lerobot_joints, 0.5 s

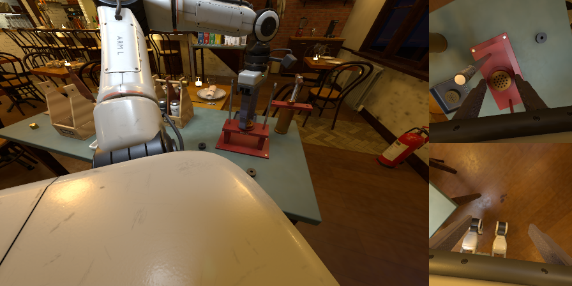R joints 140 16 -111 76 -43 98 -126, 434 -76 243, 0 0 -100, 0 -100 0, 128. L joints 3 125 -3 105 124 -83 140, 357 456 110, 0 -1 -100, -77 -63 1, 64. Torso joints 196. Base. Head 70 40. Camera 99 80 375, 26 72 -64, 94 -34 0
{"right_j1.pos": 139.8, "right_j2.pos": 16.0, "right_j3.pos": -111.3, "right_j4.pos": 76.5, "right_j5.pos": -43.1, "right_j6.pos": 97.7, "right_j7.pos": -125.5, "right_grip.pos": 100, "left_j1.pos": 3.0, "left_j2.pos": 124.5, "left_j3.pos": -2.5, "left_j4.pos": 104.8, "left_j5.pos": 124.2, "left_j6.pos": -82.7, "left_j7.pos": 140.0, "left_grip.pos": 50, "t1.pos": 196.1, "forward.pos": 0.0, "left.pos": 0.0, "turn_left.pos": 0.0, "pan.pos": 70.1, "tilt.pos": 40.0}

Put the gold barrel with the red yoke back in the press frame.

{"right_j1.pos": 139.8, "right_j2.pos": 15.9, "right_j3.pos": -111.3, "right_j4.pos": 76.4, "right_j5.pos": -43.1, "right_j6.pos": 97.7, "right_j7.pos": -125.5, "right_grip.pos": 100, "left_j1.pos": -11.2, "left_j2.pos": 126.4, "left_j3.pos": 9.4, "left_j4.pos": 82.4, "left_j5.pos": 131.3, "left_j6.pos": -84.6, "left_j7.pos": 132.7, "left_grip.pos": 53, "t1.pos": 196.1, "forward.pos": -0.2, "left.pos": 0.0, "turn_left.pos": 0.0, "pan.pos": 70.0, "tilt.pos": 40.0}
